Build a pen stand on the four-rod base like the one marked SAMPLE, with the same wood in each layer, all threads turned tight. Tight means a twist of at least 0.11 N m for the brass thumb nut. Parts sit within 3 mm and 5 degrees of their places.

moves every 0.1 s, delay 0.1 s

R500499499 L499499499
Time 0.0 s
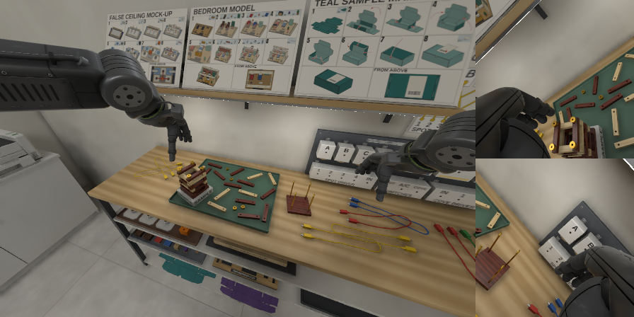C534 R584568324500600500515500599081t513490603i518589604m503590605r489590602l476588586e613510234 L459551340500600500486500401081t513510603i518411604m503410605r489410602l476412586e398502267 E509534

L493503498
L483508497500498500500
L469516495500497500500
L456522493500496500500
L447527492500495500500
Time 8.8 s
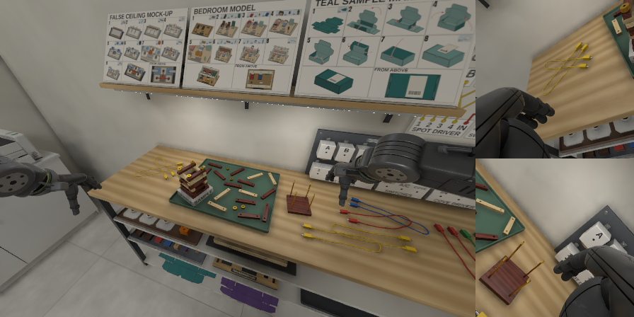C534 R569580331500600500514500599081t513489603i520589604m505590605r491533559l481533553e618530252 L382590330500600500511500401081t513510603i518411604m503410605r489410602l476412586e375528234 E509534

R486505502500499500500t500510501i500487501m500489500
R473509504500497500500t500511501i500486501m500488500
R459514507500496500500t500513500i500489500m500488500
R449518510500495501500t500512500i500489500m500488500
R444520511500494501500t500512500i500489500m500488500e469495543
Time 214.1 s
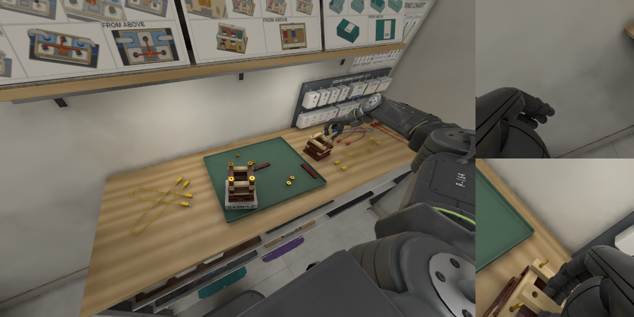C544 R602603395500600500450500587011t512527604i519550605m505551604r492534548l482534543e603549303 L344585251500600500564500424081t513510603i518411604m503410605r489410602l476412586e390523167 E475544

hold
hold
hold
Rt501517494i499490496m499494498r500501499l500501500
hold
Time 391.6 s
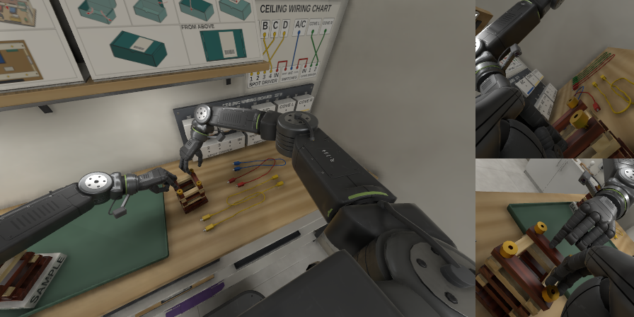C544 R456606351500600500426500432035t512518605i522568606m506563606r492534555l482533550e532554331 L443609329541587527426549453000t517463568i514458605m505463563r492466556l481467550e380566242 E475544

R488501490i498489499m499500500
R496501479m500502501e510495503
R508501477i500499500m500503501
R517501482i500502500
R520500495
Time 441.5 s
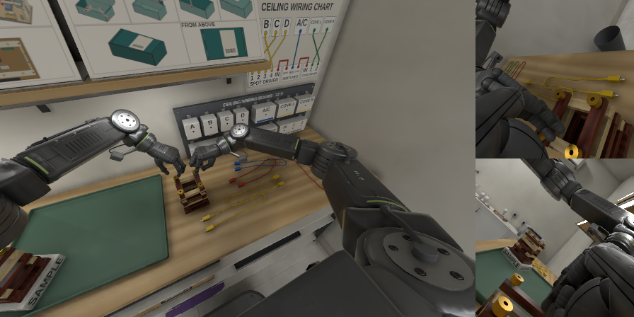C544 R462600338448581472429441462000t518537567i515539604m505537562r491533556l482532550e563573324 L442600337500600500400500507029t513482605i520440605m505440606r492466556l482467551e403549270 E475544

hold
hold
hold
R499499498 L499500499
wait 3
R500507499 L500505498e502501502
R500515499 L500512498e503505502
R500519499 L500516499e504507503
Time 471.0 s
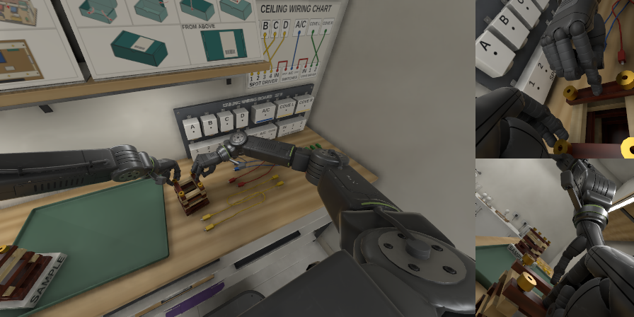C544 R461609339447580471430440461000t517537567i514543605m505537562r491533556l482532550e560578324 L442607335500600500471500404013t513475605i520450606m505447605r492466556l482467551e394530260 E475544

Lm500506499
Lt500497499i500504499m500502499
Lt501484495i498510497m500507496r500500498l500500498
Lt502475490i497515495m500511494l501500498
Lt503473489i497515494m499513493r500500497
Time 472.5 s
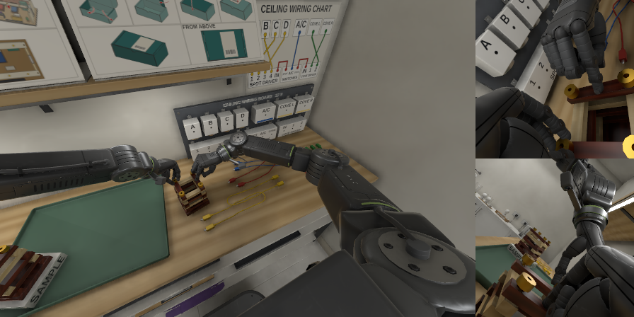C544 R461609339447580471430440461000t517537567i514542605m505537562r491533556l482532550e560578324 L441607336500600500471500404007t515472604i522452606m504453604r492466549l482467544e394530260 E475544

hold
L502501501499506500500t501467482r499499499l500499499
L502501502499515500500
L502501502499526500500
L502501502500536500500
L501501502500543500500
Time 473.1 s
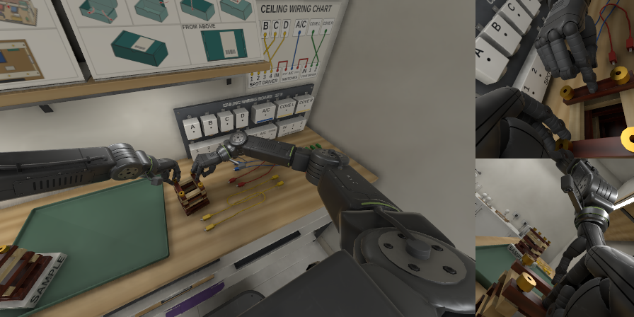C544 R461609339447580471430440461000t517537567i514542605m505537562r491533556l482532550e560578324 L441607336500600500459499409006t515472604i522452606m504454604r491465547l482465543e393531260 E475544

L501501501500547499500i493523488r500499499
L501501501500548499500
L501501501500549498500e509536513
L501501501500549499500t500467482m500512493
L501501501500549499500
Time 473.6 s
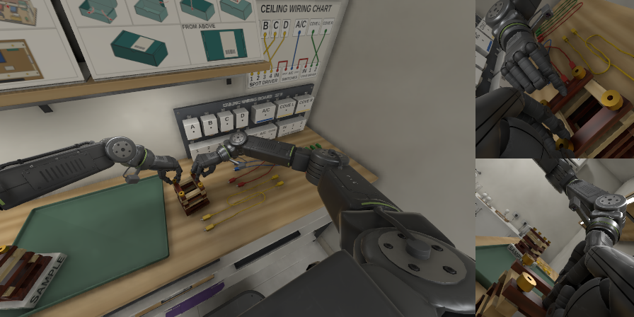C544 R461609339447580471430440461000t517537567i514542605m505537562r491533556l482532550e560578324 L441607336499600500413499450006t516472604i521451606m504454604r491464547l482465543e391548261 E475544

L502500500500540499500t497468483i494525487
L502500499500526499500i493526486m499509494
Lt492467482m499507496
R501514501
hold
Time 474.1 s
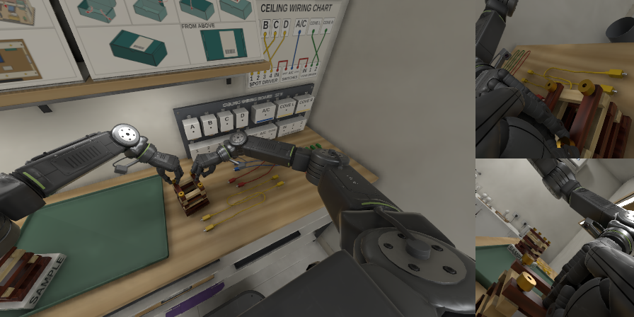C544 R461609339447580471430440461000t517537567i514542605m505537562r491533556l482532550e560578324 L442607336501600500400501497005t521472604i521451606m505458603r491464547l482465543e399554268 E475544

L500500499t490467482m500505496
L500500501500500500500
hold
Lt488467482m500504497
hold
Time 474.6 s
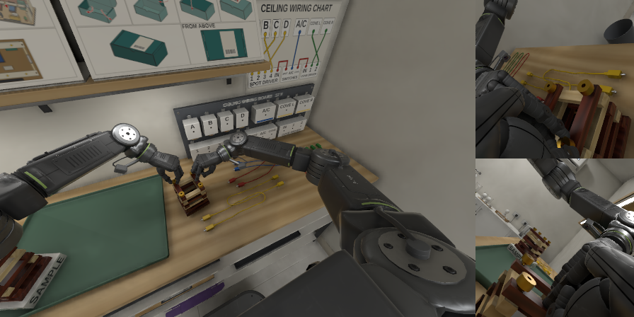C544 R461609339447580471430440461000t517537567i514542605m505537562r491533556l482532550e560578324 L442607336502600500400502498005t521472604i521451606m505457604r491464547l482465543e399554268 E475544

L500500501500500500500
hold
L501501501
L501501501
Ri506472483 L501501501500500500500
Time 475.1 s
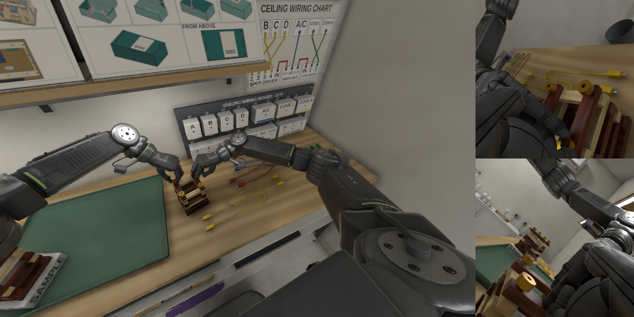C544 R461609339447580471430440461000t517537567i514542605m505537562r491533556l482532550e560578324 L442607336503600501400503498007t516472604i522450606m505455604r491464547l482465543e399555268 E475544

Lt513477488i494521491m498516491
Lt513487494
L494500503m497518490
Lt513490494i494519491m498518490
Lt513489493
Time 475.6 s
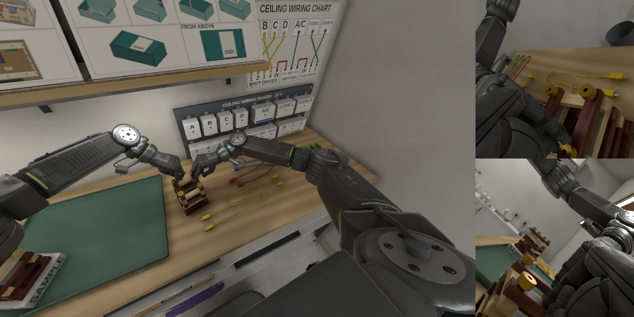C544 R461609339447580471430440461000t517537567i514543606m505537562r491533556l482532550e560578324 L443607336504600501400504498000t502449594i521457605m506455605r491464547l482465543e398555268 E475544

Li493520490m498518491
Lt512489493m498517491
Lt510499498i496512494m499509494r500500501l500500501
R501515501 Lt508517506i499496499m500494499r500501503l501501504
Lt506530508i499485500m500484502r500502507l501502505
Lt506531508i499486499m500483502r500501505l501502506
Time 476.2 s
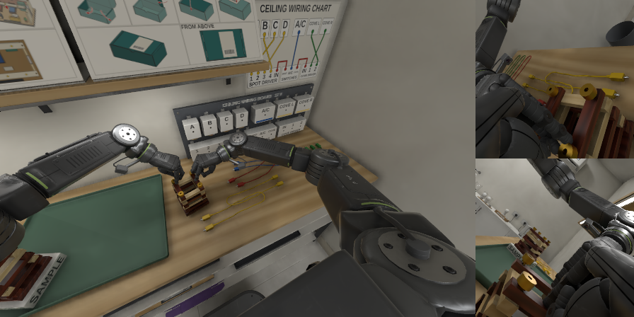C544 R461609339447580471430440461000t517537567i514543606m505537562r491533556l482532550e560578324 L442607336504600501400504498000t502452594i522455606m506455605r492465548l482466544e398555268 E475544

Lt505523505i499485498
Lt507517504i499493500r500500502l500500502
Lt505506502i499497500m500499499
Lt502501501i500501501r500500502
Lt500498500m499501499
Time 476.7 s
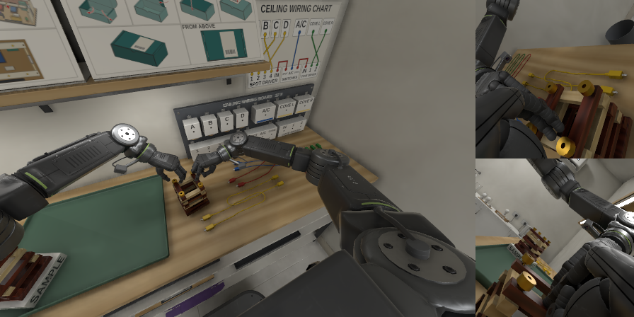C544 R461609339447580471430440461000t517537567i514543605m505537562r491533556l482532550e560578324 L442607336503600501400503498034t512485603i520438605m506438607r492466554l482467550e399555268 E475544

Lr500500501
Lt500498501
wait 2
L500501500499496503500
L500501498498491503500
L500501498498485503500
L500500499499480501500
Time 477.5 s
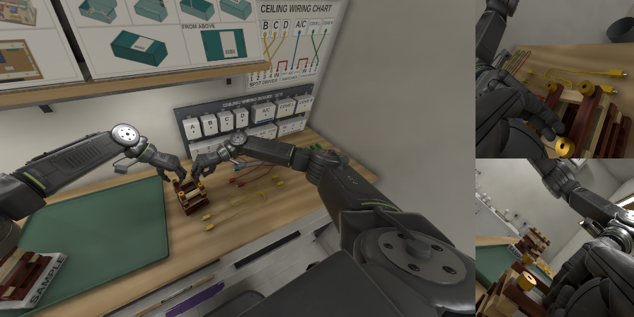C544 R461609339447580471430440461000t517537567i514543605m505537562r491533556l482532550e560578324 L442607336501600500400501494030t513482604i520440605m505439606r492466555l482467550e398554268 E475544

Ri507471483 L501500500500477500500
L500500501500476500500
L500501501499476500500e488488489
L501500501499476500500
L500500500499476500500
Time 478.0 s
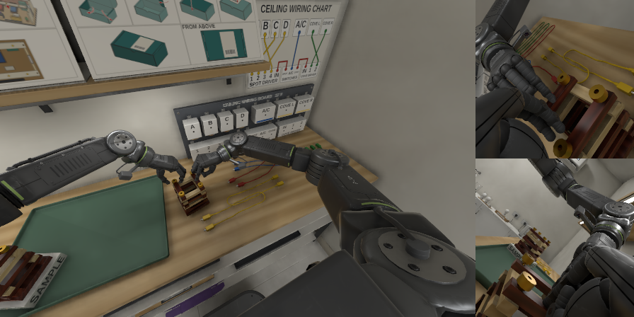C544 R461609339447580471430440461000t517537567i514543605m505537562r491533556l482532550e560578324 L442607335500600499407499464030t513482604i520440605m505439606r492466555l482467550e393551263 E475544

L500501500500477500500
L500501501500477500500
L500501501499476501500e498477495
L500500501499476501500
L500500501499476500500
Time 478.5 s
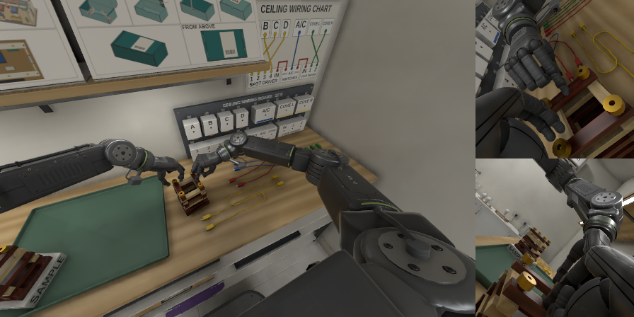C544 R461609339447580471430440461000t517537567i514543605m505537562r491533556l482532550e560578324 L441607335499600498424498435030t513482604i520440605m505439606r492466555l482467550e390545259 E475544

L501500500500476500500
L501500500500476500500
L501500500499476500500
L500500501499477500500
L500501501499480500500e505490502
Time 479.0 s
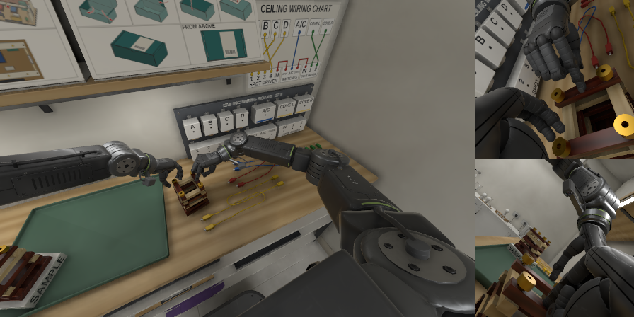C544 R461609339447580471430440461000t517537567i514543605m505537562r491533556l482532550e560578324 L442607335500600498451498413030t513482604i520440605m505439606r492466555l482467550e392534259 E475544

L500501501500484500500
L500501502500489500500
L500500502
hold
hold
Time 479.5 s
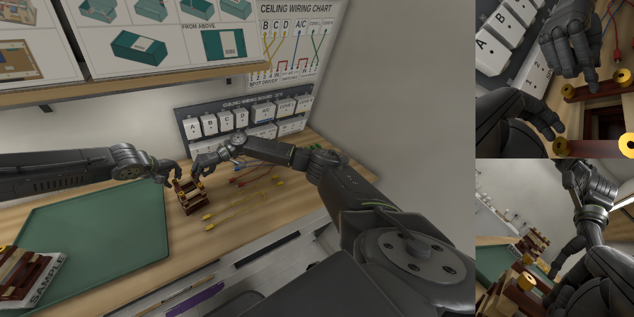C544 R461609339447580471430440461000t517537567i514543605m505537562r491533556l482532550e560578324 L441607335500600497470497405030t513482604i520440605m505439606r492466555l482467550e393531260 E475544

hold
hold
L501501502501500500500
L501502503502500500500
L501502503502500500500
L501501503
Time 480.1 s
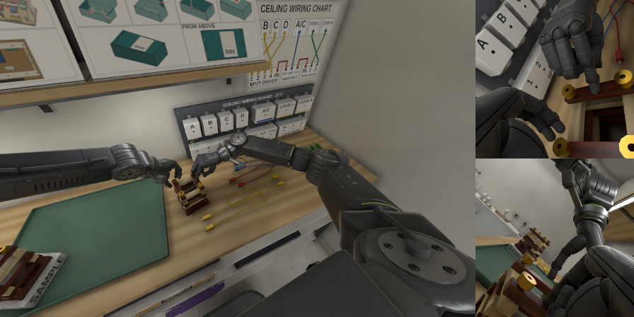C544 R461609339447580471430440461000t517537567i514543605m505537562r491533556l482532550e560578324 L442607335500600498471498404030t513482604i520440605m505439606r492466555l482467550e393531260 E475544

hold
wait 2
Lt500498500i500503500m500504500
Lt500496500i500506500m500506500
Lt500496500m500506500
Lt500496500i500506500m500506499
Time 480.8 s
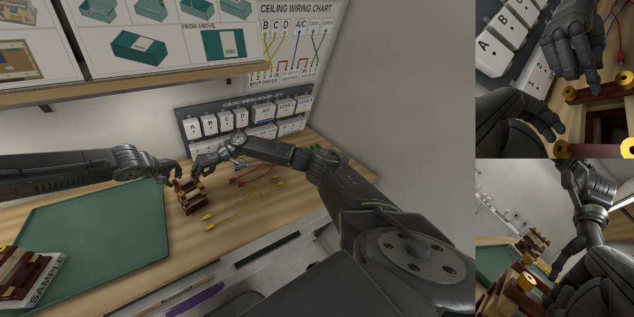C544 R461609339447580471430440461000t517537567i514543605m505537562r491533556l482532550e560578324 L442607335500600499471499404025t513480604i520442606m505442606r492466555l482467550e393531260 E475544

Lt500496500i500506500m500506500
Lt500496500i500506500m500506500
Lt500496500i500506500m500505500
Lt500496500i500506500m500500499
Lt500499500i499503500m500502499
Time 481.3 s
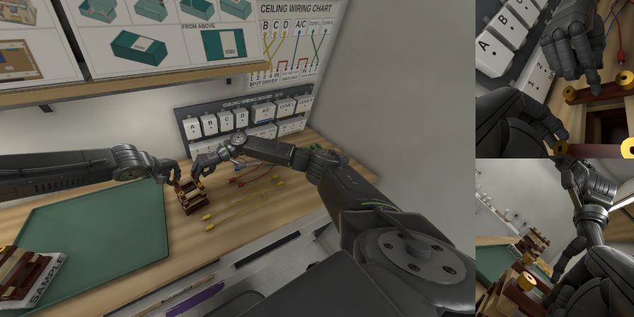C544 R461609339447580471430440461000t517537567i514543605m505537562r491533556l482532550e560578324 L442607335500600499471500404012t513475605i520451606m505450606r492466555l482467550e393531260 E475544

Lt501486495i498507497m500509496r500500499l500500499
Lt503475489i497512494m499515493r500500497l500500498
Lt503474488i497513493
Lt503474489i497514494m499514493l501500498
Lr500500498l501499498
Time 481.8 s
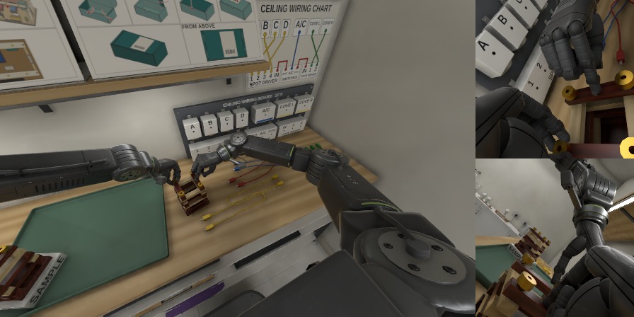C544 R461609339447580471430440461000t517537567i514543605m505537562r491533556l482532550e560578324 L442607335500600499471499404008t513472604i520453605m504452605r492466553l482467548e393531260 E475544

Lr500500498
Lm501512494r500500498l500500498
hold
Lr500500498l500500498
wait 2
Lt502475489r500499498l500499499
hold
Ri506471483
L500501501500505500500
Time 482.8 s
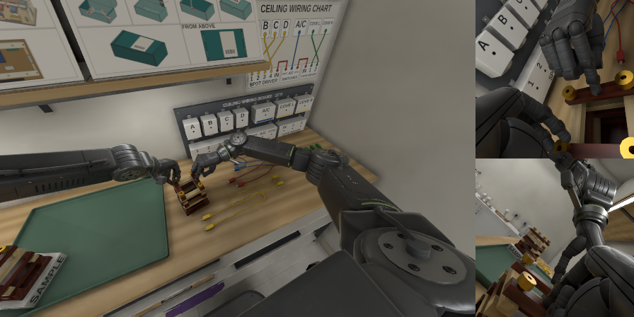C544 R461609339447580471430440461000t517537567i514543605m505537562r491533556l482532550e560578324 L442607335500600499471499404007t513472604i521454605m503453605r492465548l482466544e393531260 E475544

L500501501500515500500
L500501501500526500500
L500501502500536500500i495514493r499499499l500499499
L500501502500542500500
L500501502500546500500t500474488i496517492
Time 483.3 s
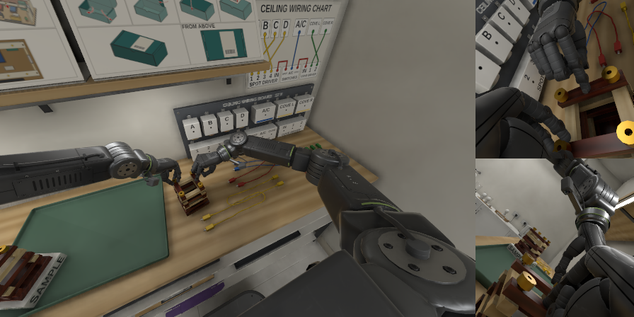C544 R461609339447580471430440461000t517537567i514543605m505537562r491533556l482532550e560578324 L442607335499600499449499414006t515472604i521452606m502453605r492465547l482465543e392535259 E475544

L500501501501548499500t499471486i498520491m502512494r500499500
L500500501501549499500t497468483i499523489m502513493e509533513
Ri506471483 L501500501500549499500t495468482i497525488m501513492
L502500500500549499500t492469482m500512492
L502500500500541499500t490472483i494525487m501512492
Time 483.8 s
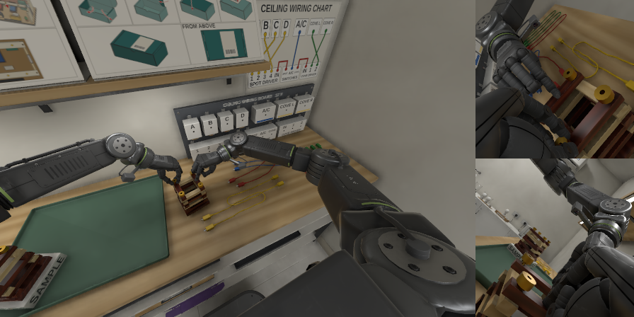C544 R462609339447580471430440461000t517537567i514543605m505537562r491533556l482532550e561578324 L441607335499600500407499463002t522468603i521451606m503456605r491464547l482465543e393550262 E475544

L502500500500526499500
Ri507471483
Lt489472484m501513492
hold
Lt488473484i495525487
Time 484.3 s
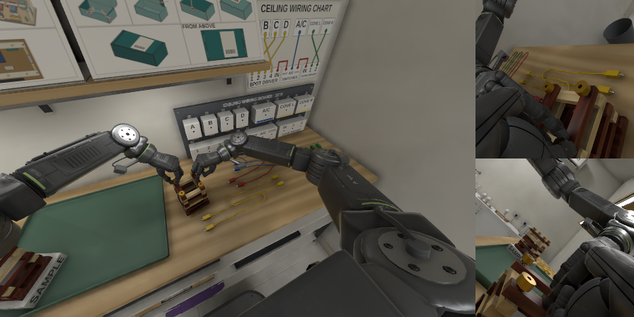C544 R462609339447580471430440461000t517537567i514542605m505537562r491533556l482532550e561578324 L442607335501600500400501498001t521467602i520450606m502456604r491464547l482465543e399554268 E475544

L501500501500500500500t488471483m500512492
Li494524487m500511493
hold
Li494523488m501513491
R500516500 Lt491472484i495521489m503517488
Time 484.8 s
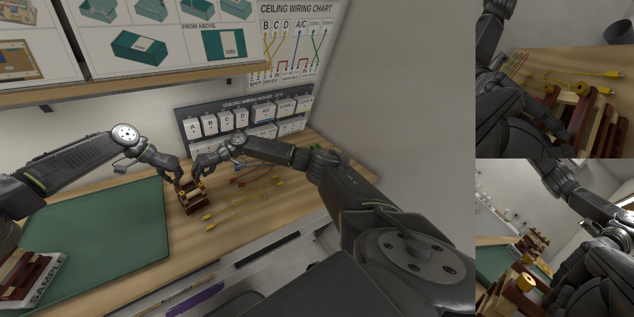C544 R462609339447580471430440461000t517537567i514541605m505537562r491533556l482532550e560578324 L442607335502600500400502498002t517468603i521452605m501455605r491464547l482465543e398555268 E475544

hold
Lm501516490
hold
L501501501500500500500t490471483i494523488m501514491
L501500501
hold
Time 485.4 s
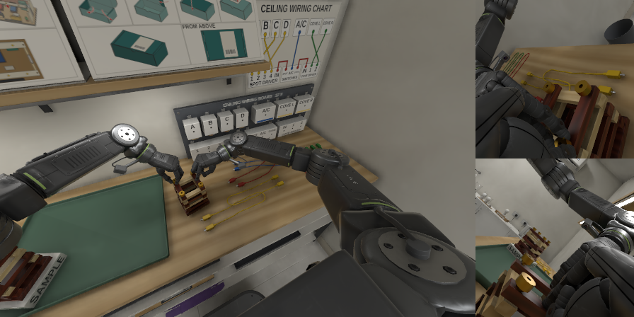C544 R461609339447580471430440461000t517537567i514541605m505537562r491533556l482532550e560578324 L442607336502600501400502498003t519469603i522451606m503455605r491464547l482465543e399555268 E475544

Lm501515490
Ri506473484 Lt492472485i494521489m501516490
Lt495486495i497511496m501508496
Lt499500500i499500500m499500500
R501515500i506473484 Lt499501500i499499500m499499500
Li499498500m500498500
Lt498501500i500498500m500497500
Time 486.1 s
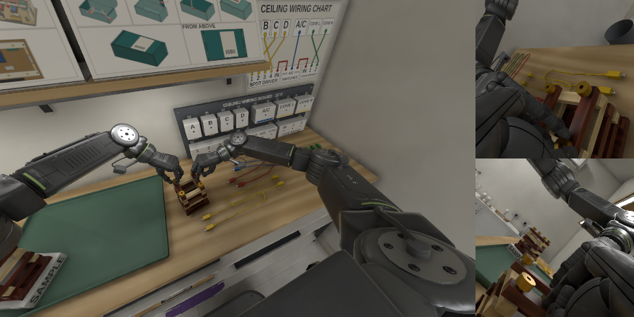C544 R461609339447580471430440461000t517537567i514541605m505537562r491533556l482532550e560578324 L442607336503600501400503498007t520471604i522450606m502454605r491464547l482465543e398555268 E475544

Lt498502499i500497499m499496500
Lt495509500i500491499m500487500r500500502l500501501
Lt493512500i499491499m502487500r500502505l501502504
Ri506473484 Lt492512501m503491500r500501503l500501503
L500501501t496504501i499498500r500502505l501501505
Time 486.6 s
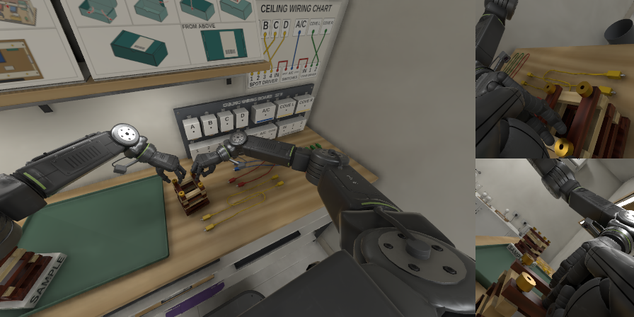C544 R461609339447580471430440461000t517537567i514542605m505537562r491533556l482532550e560578324 L442607336502600501400502498027t515481604i521441605m503441605r492465550l482466545e398555268 E475544

Lt499499500i499500500r500500503
Lt501497500m501500500l500501503
Lr500500502
Ll500500501
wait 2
L501501500499496502500r500500501
L501501500499491503500
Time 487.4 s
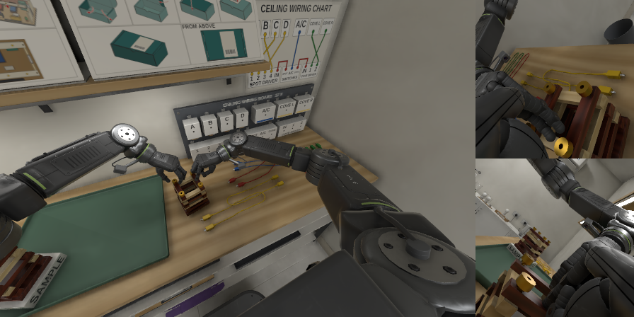C544 R461609339447580471430440461000t517537567i514542605m505537562r491533556l482532550e560578324 L442607336502600501400502498029t513482604i520440605m505440605r492466555l482467549e398555268 E475544

L501501500499485502500
Ri506474484 L501500500499481501500
L501500501500478500500
Ri506473484 L501500501500477500500e487489488
L500500501500476500500
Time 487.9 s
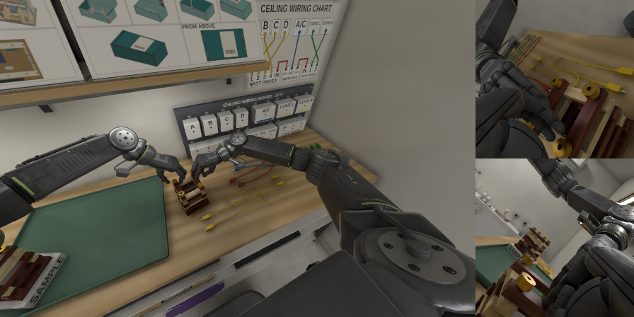C544 R461609339447580471430440461000t517537567i514542605m505537562r491533556l482532550e560578324 L442607335499600499403499478029t513482604i520440605m505440605r492466556l482467550e395553265 E475544

L500500501500476500500
Ri507472483 L500500501500476500500
L500500501499476500500
L500501500499476500500
L501500501500476500500
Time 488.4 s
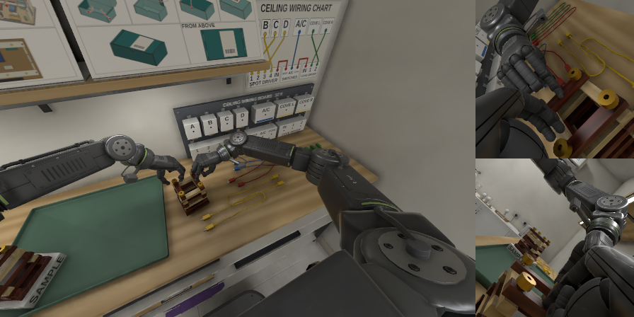C544 R461609339447580471430440461000t517537567i514542605m505537562r491533556l482532550e560578324 L442607335499600499416499446029t513482604i520440605m505440605r492466556l482467550e391547260 E475544

L501501501500476500500e500476497
L501500501500476500500
L500500501499476500500
L500500500499476500500
L500500500500476500500
